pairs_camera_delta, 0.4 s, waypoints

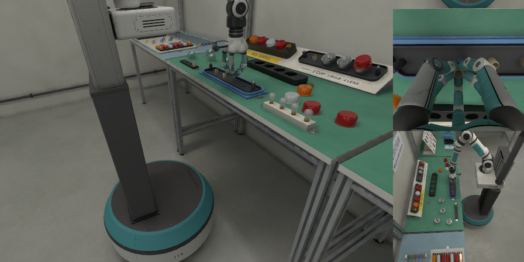R 170 -263 977, 6 84 54, 46 -50 73, 14, tips 0 -15 146, 14 -5 146, 9 12 145, -9 12 146, -14 -5 145. Base. Camera 1167, -6 -84 -53

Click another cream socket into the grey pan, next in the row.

position x=+0 y=+15 z=+11 rotation rx=-0.1 ry=+0.0 rz=+0.0 grip=-14 thumb thumb_x=+0 thumb_y=+6 thumb_z=-3 index index_x=-10 index_y=+3 index_z=-5 middle middle_x=-5 middle_y=-7 middle_z=-5 ring ring_x=+7 ring_y=-7 ring_z=-5 little little_x=+8 little_y=+3 little_z=-5 | base forward=+0 left=+0 turn_left=+0.0
